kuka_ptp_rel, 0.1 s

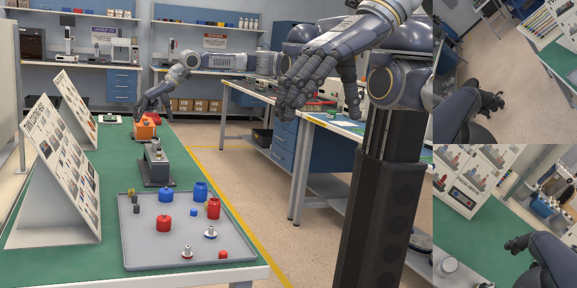R joints 89 87 -91 92 85 -52 4, 477 -460 1030, 0 0 -100, 100 0 0, 96, tips 15 -11 123, 23 105 124, 6 106 125, -9 40 66, -21 39 59. L joints 94 89 -45 111 95 -97 18, 361 380 1226, 0 0 -100, -100 0 0, 96, tips 15 12 123, 21 -106 124, 4 -106 125, -13 -107 122, -28 -104 102. Torso joints 637. Base. Camera 664 867 1314, -29 -92 -26, -96 28 8

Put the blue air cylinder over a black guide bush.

R: PTP_REL {A1 -0.02, A2 0.27, A3 0.36, A4 0.50, A5 0.32, A6 -0.42, A7 -0.02}
R: GRIP(77.9)
R: SET_thumb({thumb_x 0.0, thumb_y 3.9, thumb_z 0.0})
R: SET_index({index_x -0.9, index_y -4.0, index_z 0.0})
R: SET_middle({middle_x 0.4, middle_y -2.2, middle_z -0.1})
